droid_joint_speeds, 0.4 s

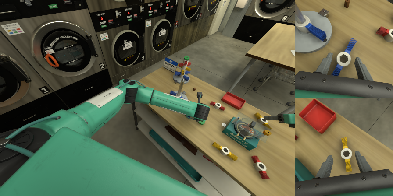R joints 41 52 -32 71 -108 64 -24, 728 -511 83, 49 23 -84, 42 -91 -1, 57. L joints 68 5 -96 84 -153 77 91, 650 -89 36, 65 1 -76, 1 -100 0, 58. Torso joints 661. Base. Camera 128 28 650, 61 26 -75, 39 -92 0

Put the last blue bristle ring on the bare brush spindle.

[0.00, 0.00, 0.00, 0.00, 0.00, 0.00, 0.00, 0.48, -0.04, -0.02, -0.02, -0.11, -0.03, -0.09, -0.02, 0.47, 0.000, 0.000, 0.000, 0.000]
